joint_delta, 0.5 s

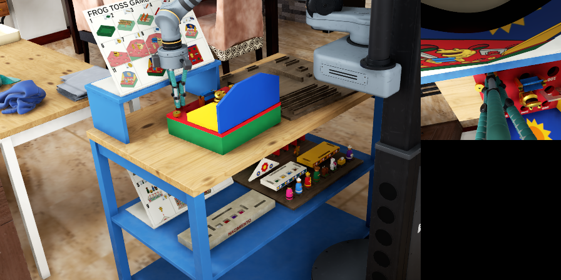R joints -14 -26 66 61 -16 62 -12, 583 344 104, -1 0 -100, 56 -83 -1, 10. Torso joints 853. Base. Camera -753 1335 816, 68 -57 -46, -67 -74 -8

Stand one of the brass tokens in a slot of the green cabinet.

R498502516494503486506491
